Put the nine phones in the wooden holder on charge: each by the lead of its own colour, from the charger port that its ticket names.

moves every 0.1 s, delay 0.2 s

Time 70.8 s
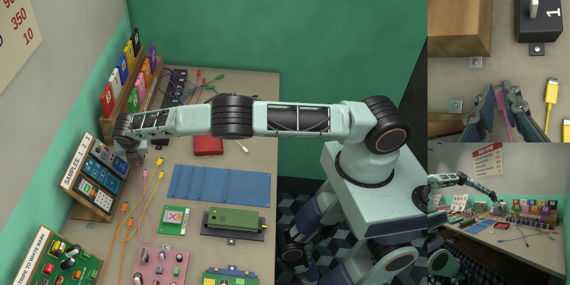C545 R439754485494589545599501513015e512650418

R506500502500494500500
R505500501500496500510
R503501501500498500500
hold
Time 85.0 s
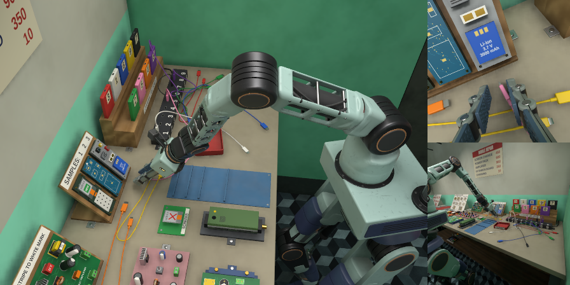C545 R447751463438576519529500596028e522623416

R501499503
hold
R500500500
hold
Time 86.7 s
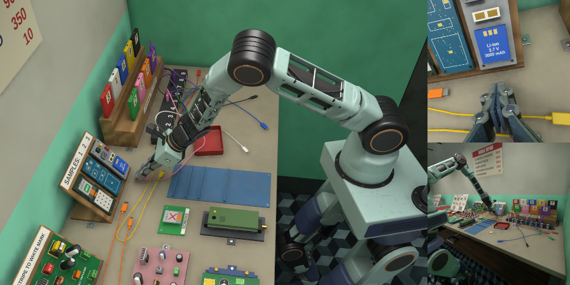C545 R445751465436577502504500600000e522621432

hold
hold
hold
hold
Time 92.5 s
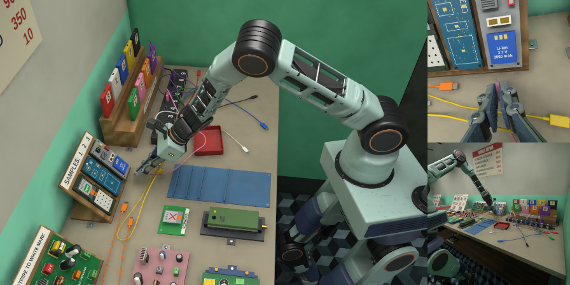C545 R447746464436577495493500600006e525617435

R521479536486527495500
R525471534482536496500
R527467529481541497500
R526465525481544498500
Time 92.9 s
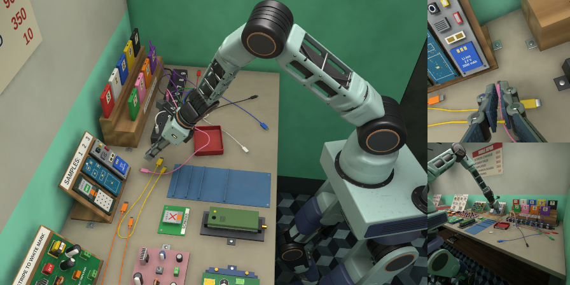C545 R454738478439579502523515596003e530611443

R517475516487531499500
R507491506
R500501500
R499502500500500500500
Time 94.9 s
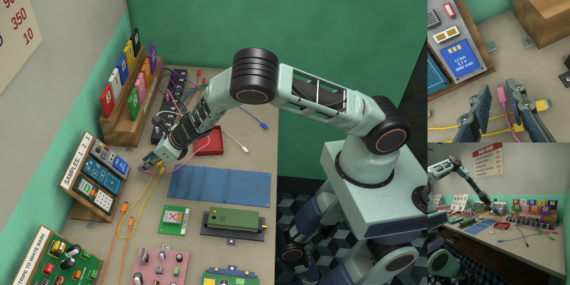C545 R449748473439577520532500595027e522623418

hold
R500500500500500500495
R500502500
R500505500500499500500
R500506499
R500505500
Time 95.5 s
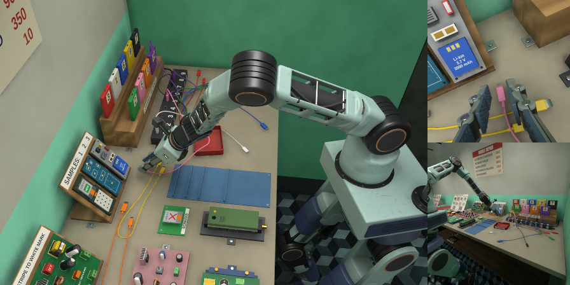C545 R449749473439577520532500595027e522624418

R500505500
R500506500
R500506500
R500506500
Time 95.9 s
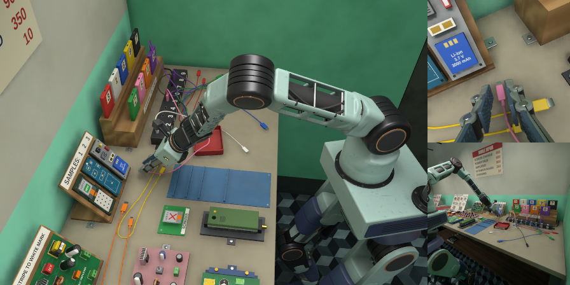C545 R449751473439577520531500595022e521626418

R501506500
R501506500
R500500500
hold
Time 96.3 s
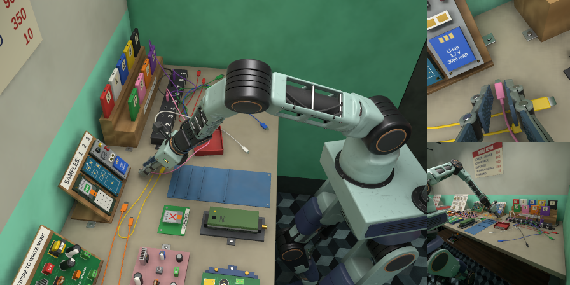C545 R449753473439577520531500595022e520628417

hold
hold
hold
hold
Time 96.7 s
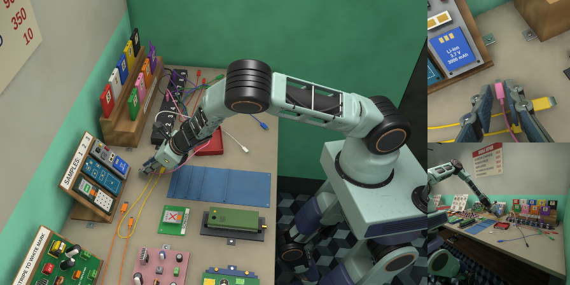C545 R449753473439577520531500595022e520628417

R500501500
R500502500500500500478
hold
hold
R501502501
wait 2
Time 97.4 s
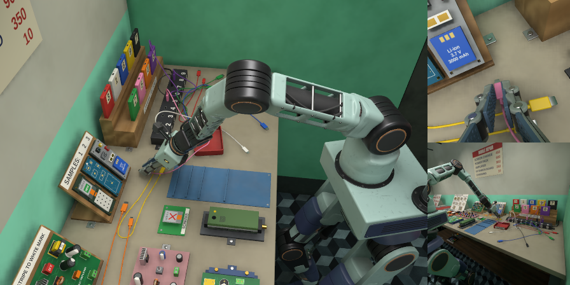C545 R449754473439576520531500595012e519628417

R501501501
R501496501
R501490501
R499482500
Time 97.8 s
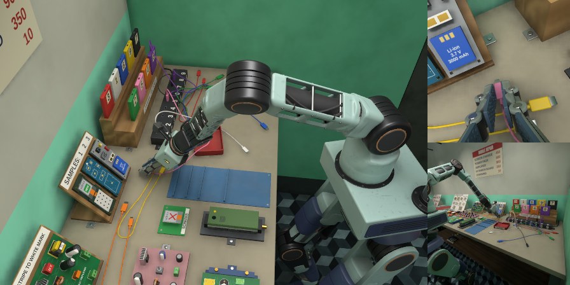C545 R449754473438576520531500595011e519629417

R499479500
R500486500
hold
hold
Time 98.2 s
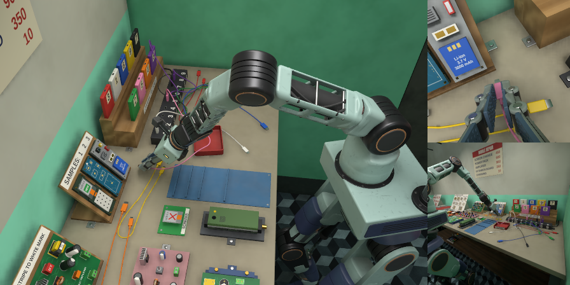C545 R449747473439577520531500595011e522623418

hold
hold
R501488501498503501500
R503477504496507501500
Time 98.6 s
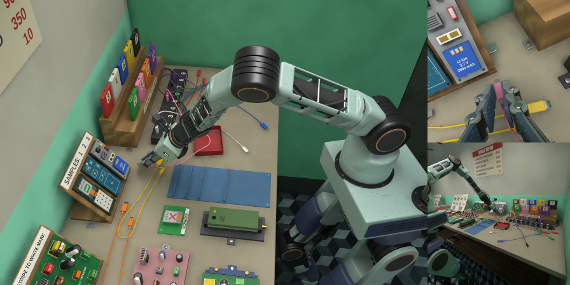C545 R449746473439577520531500595012e523621418

R512471513490517500500
R519471524484528501500
R525472534481536502500
R528473540481541503500
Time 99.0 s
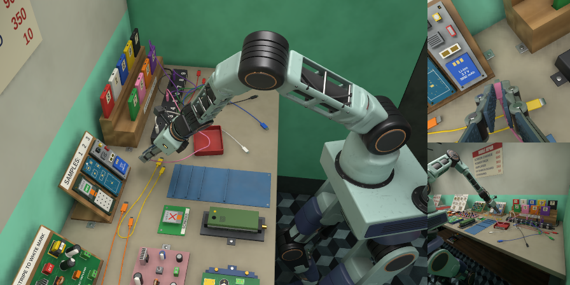C545 R451738476441578522543507590011e528613422

R525473545480543505500
R519473547479543508500
R509471549477542512500
R501469548476540516500
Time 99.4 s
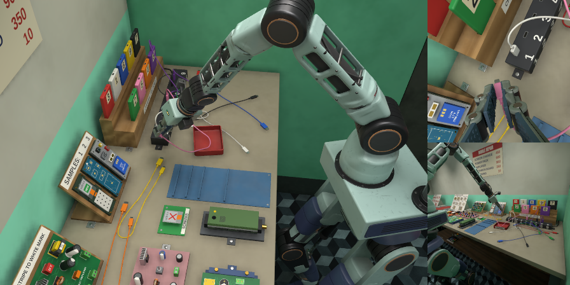C545 R461727489451582530580528553011e541599440

R491468547475537519500e528498548
R484468546473534521500e526504548
R479468544472532521500e524509548
R476467542471531521500e520513545
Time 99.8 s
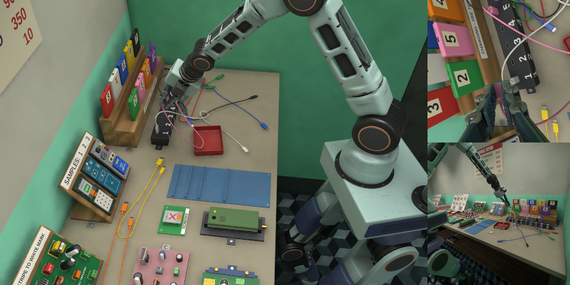C545 R464714510454583531584552485011e553596460

R473468540470530521500
R472471537469528521500
R472476534469527519500
R474482531469525517500
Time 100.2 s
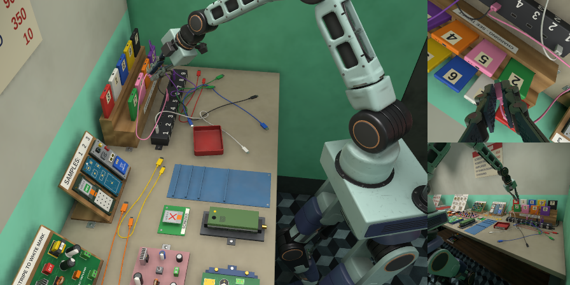C545 R453698530439577520539551423011e562601479

R480496523474520514500
R487510517481515511500
R495525510488510507500
R500534504492505504500
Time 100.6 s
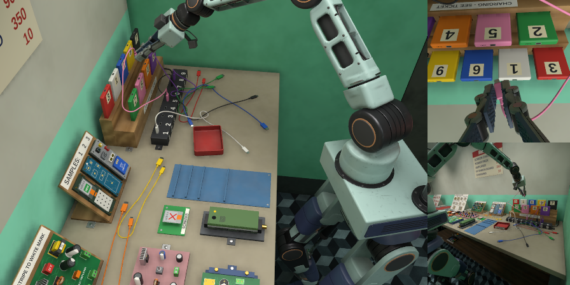C545 R443690544427568512497515401011e562611490

R502533501496502502500
R503526501499501500500
R502514499
hold
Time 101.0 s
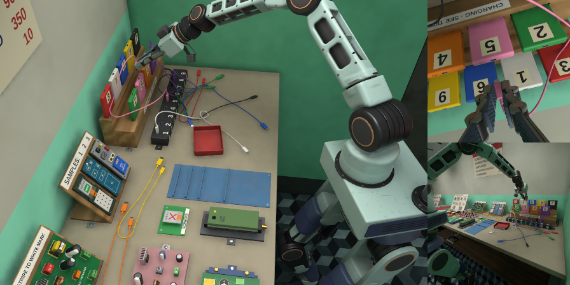C545 R442703547423563511487500401011e563621498

hold
hold
hold
hold
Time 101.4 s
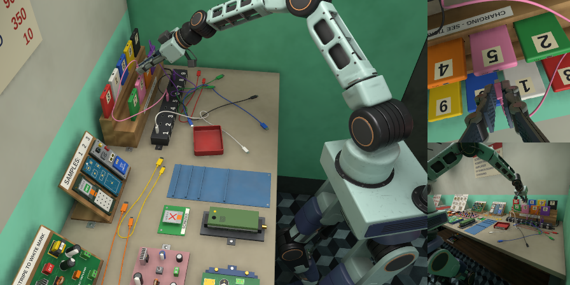C545 R442706547424564511486500401011e563622499

hold
hold
hold
R500505499498499500500
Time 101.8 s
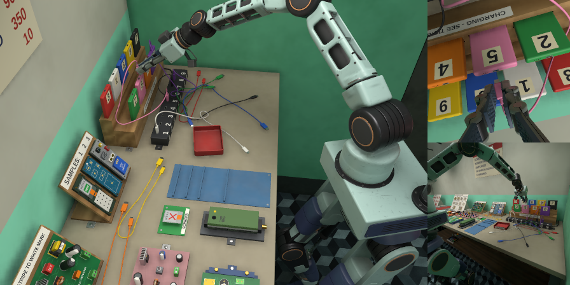C545 R442706546424564511486501401011e563622499

R500509499497498500500
R500509500
R500506500
R500504500
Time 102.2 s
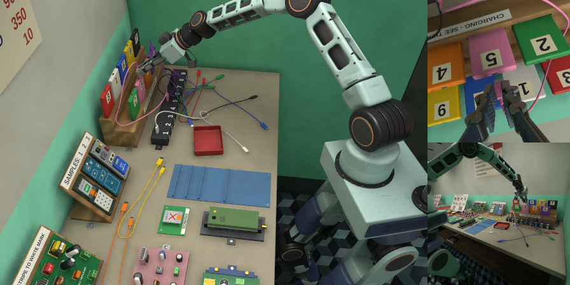C545 R442708546424564508488498401011e563624500

R500504500
R500505500
R501508500
R501511500
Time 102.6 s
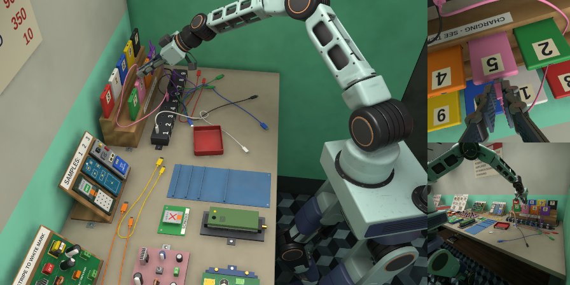C545 R442710546424564508488498401011e563625501

R501515499
R501517499
R501517499
R500515499
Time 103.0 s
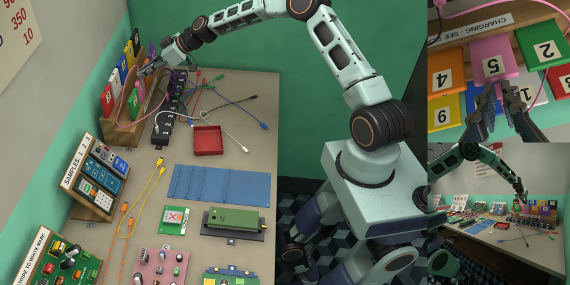C545 R442711546423563508488498401011e564627502

R501516499
R501517499
R501516499
R500512499
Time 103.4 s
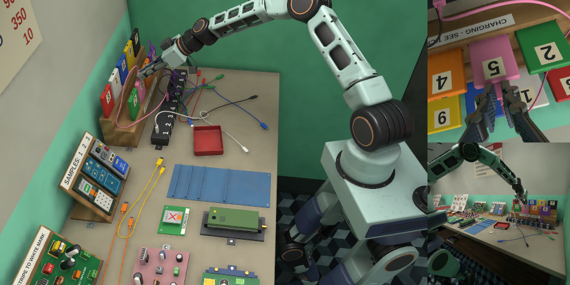C545 R442712546422562509488499401011e564628503

R500507499
R500504499
R499501499
R499500500
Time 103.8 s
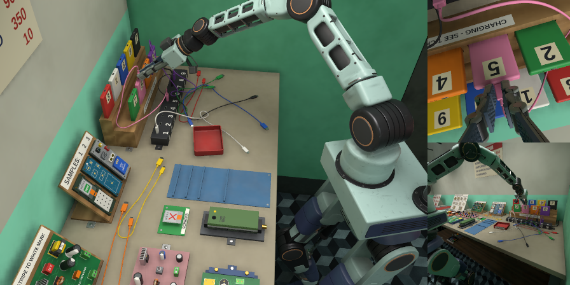C545 R442712546423563508488498401011e564628503

R499499499
hold
hold
hold
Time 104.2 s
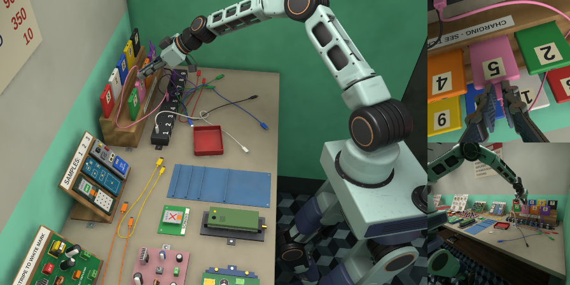C545 R442712546424564508488498401011e563627502

R500500500499500500510
hold
hold
hold
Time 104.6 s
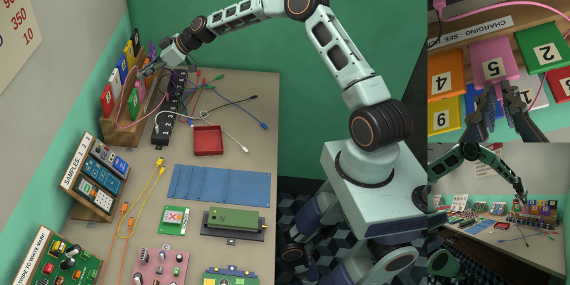C545 R442712546424564508488498401013e563626502

R505495500501500500500
R512487498502499499500
R517479492504497496500
R517477481508494492500
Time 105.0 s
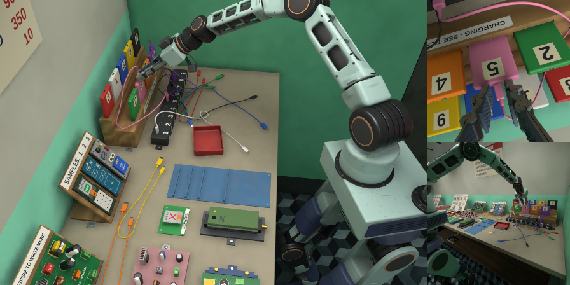C545 R443711546424564508488498401022e563626502

R510481466512490487500
R502488451514486482500
R495493441516482479503
R492498437517480478500
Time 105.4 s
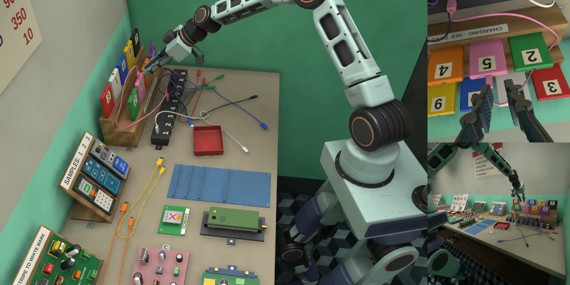C545 R449703538430571509497510401022e564612492

R492503437518478479500
R493509436519475479500
R495515437521473479503
R498521439523472480500
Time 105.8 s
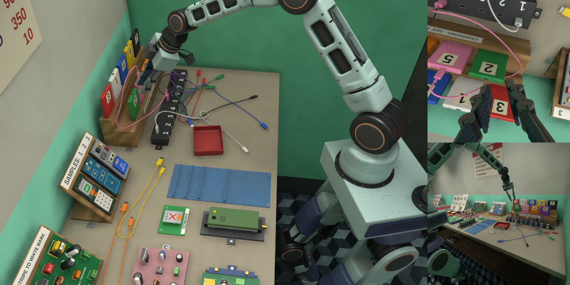C545 R446702512452587511532529410025e550602469

R500526441522473482500
R500528443520477484500
R499529442519480484500
R497529442518483484500
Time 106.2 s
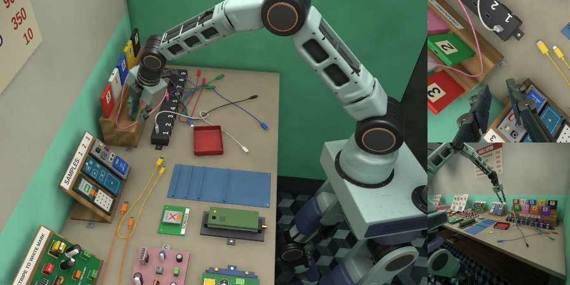C545 R445710486471592525573538443028e539603448

R497529442516486485503
R497529443515488485500
R496529443514490485500
R495530443513491485500
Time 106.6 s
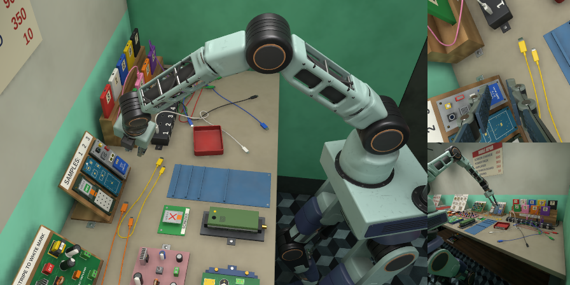C545 R444723461484589543592529474029e528612426

R496532447512491486500
R497534454511492487500
R498532468508494490500
R499528484504497494500
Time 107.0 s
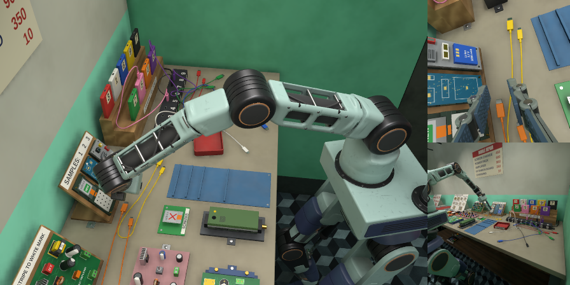C545 R442734440495582557599513490031e519634409

R500519495
R499509500500499500500
R499501500
hold
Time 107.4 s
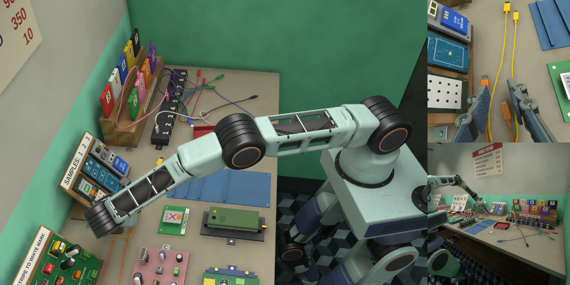C545 R442748428502576565600500498031e515653402

hold
R500501501499500500470
R501502503
R501503504
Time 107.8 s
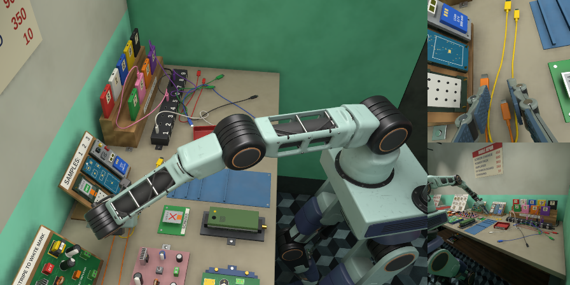C545 R442748428501576565600500498031e516652402

R501504505
R501504505
R501504504
R500505501
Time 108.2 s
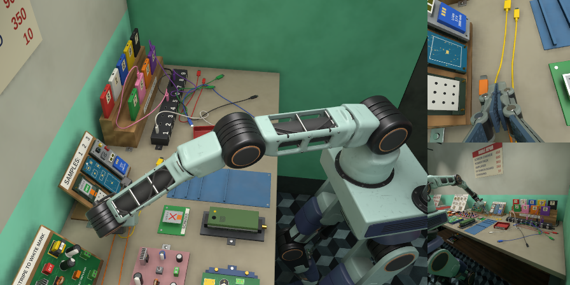C545 R442749430501577564600500499000e515652403

R500506500
R500506500
R500506500
R500506500
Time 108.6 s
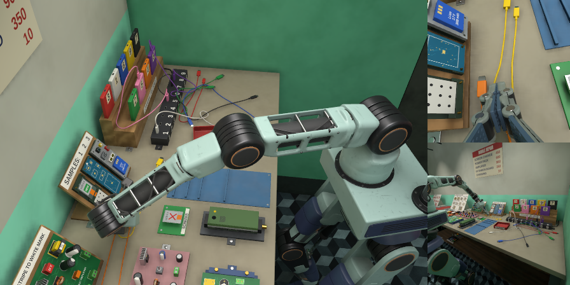C545 R442751431501577564600500498000e515653403

R499506500
R499505500
R500505500
R500500500
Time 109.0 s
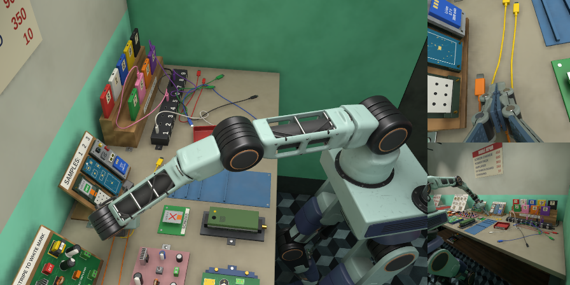C545 R442754431501577564600500498000e515655403

hold
hold
hold
hold
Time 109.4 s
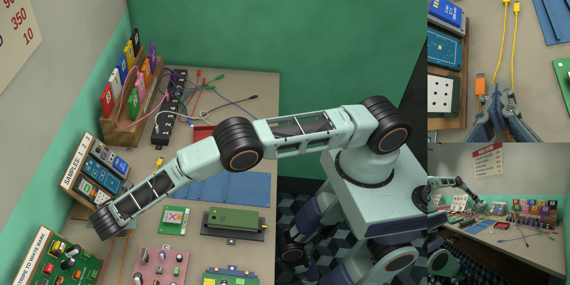C545 R442754431501577564600500498000e515655403

hold
R500500500500500500519
hold
hold
hold
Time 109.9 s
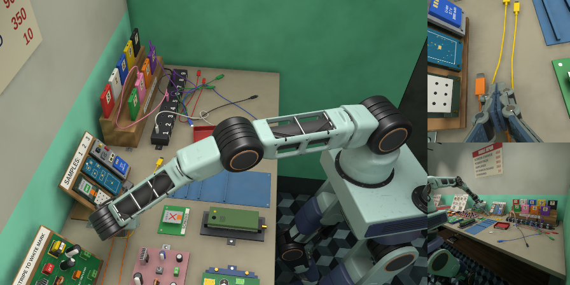C545 R442754431501577564600500498000e515655403

R501501498
R501501495
R500501490
R500501487
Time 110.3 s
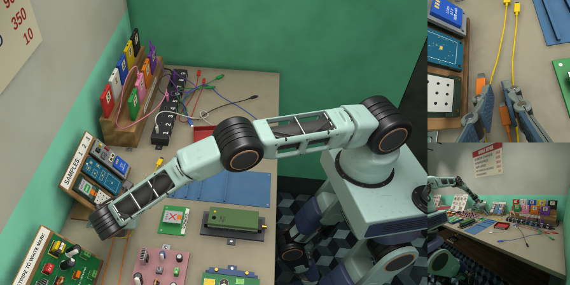C545 R442753430501577564600500498019e515655403

R500502485
R500502484
R500501485
R500501488
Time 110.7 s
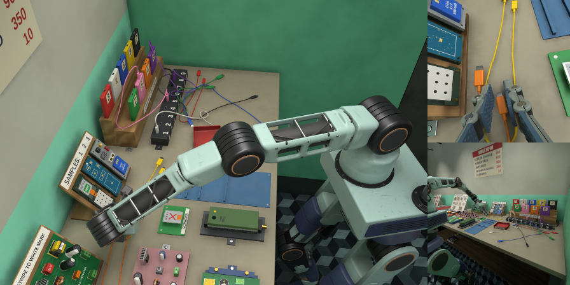C545 R442753426501576565600500498019e515657401

hold
hold
hold
hold
